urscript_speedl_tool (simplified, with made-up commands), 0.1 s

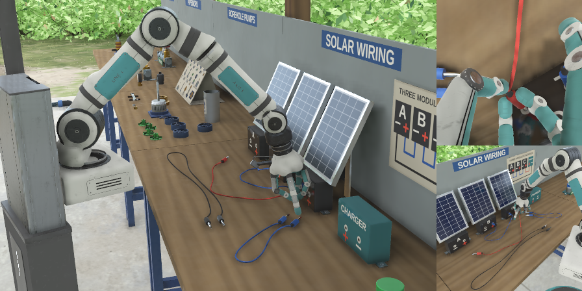R 209 672 1571, 25 97 7, 93 -26 25, 13, tips 0 -14 142, 89 -29 145, 13 9 143, -12 8 143, -93 -30 144. Base. Camera 719, -1 31 95, 100 3 0

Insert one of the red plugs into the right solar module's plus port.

speedl(in_tool([0.000, 0.000, 0.000, 0.00, 0.00, 0.00]), a=5)
rq_move(255)
set_thumb([0.000, 0.000, 0.000])
set_index([0.000, 0.000, 0.000])
set_middle([0.000, 0.000, 0.000])
set_ring([0.000, 0.000, 0.000])
set_little([0.019, 0.014, 0.007])
set_base([0.000, 0.000, 0.00])
